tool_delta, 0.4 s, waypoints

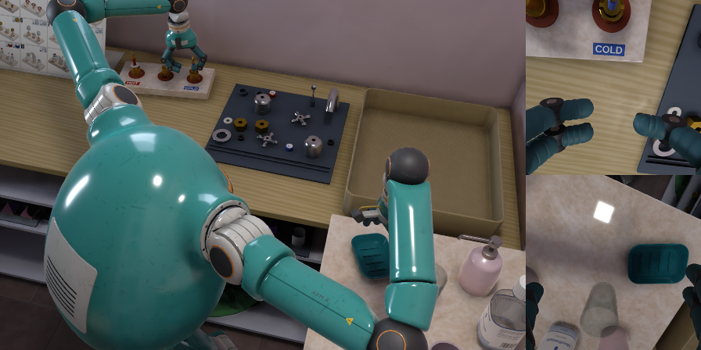R 255 933 677, -1 100 0, -19 0 98, 126, tips 0 -75 146, 12 74 147, -12 74 147. L -220 1047 1419, 5 100 -1, 99 -5 -11, 32, tips 0 25 130, 12 -24 131, -12 -24 131. Base. Camera 1187, 1 73 68, 100 -1 0

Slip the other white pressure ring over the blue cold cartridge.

R500500500t500500500i500500500m500500500 L452592535503500476499t500500500i500500500m500500500 B500500500
